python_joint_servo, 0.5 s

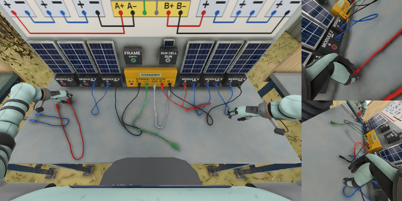R joints 26 95 -62 104 143 -32 -80, 349 -411 89, 13 -6 -99, 42 91 0, 26, tips 12 20 104, 18 58 105, 3 58 105. L joints 27 49 -10 46 110 -73 -65, 495 493 23, 13 6 -99, -65 76 -4, 8, tips 12 -28 104, 18 -49 105, 3 -50 105. Torso joints 390. Base. Head 0 54. Camera 73 0 631, 57 0 -82, 0 -100 0
right.servo_j([0.446, 1.654, -1.079, 1.818, 2.500, -0.565, -1.394])
right.gripper.move(0.026)
right.move_thumb(0.012, 0.020, 0.104)
right.move_index(0.018, 0.058, 0.105)
right.move_middle(0.003, 0.058, 0.105)
left.servo_j([0.468, 0.855, -0.179, 0.806, 1.924, -1.271, -1.130])
left.gripper.move(0.008)
left.move_thumb(0.012, -0.028, 0.104)
left.move_index(0.018, -0.049, 0.105)
left.move_middle(0.003, -0.050, 0.105)
torso.move(0.390)
base.move(0.000, 0.000, 0.000)
head.move(-0.001, 0.944)

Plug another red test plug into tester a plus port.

right.servo_j([0.447, 1.653, -1.079, 1.817, 2.500, -0.566, -1.394])
right.move_thumb(0.013, 0.020, 0.104)
left.servo_j([0.348, 1.029, -0.138, 1.201, 2.049, -1.401, -0.877])
left.gripper.move(0.000)
left.move_thumb(0.014, -0.047, 0.097)
left.move_index(0.017, -0.038, 0.101)
left.move_middle(0.004, -0.044, 0.103)
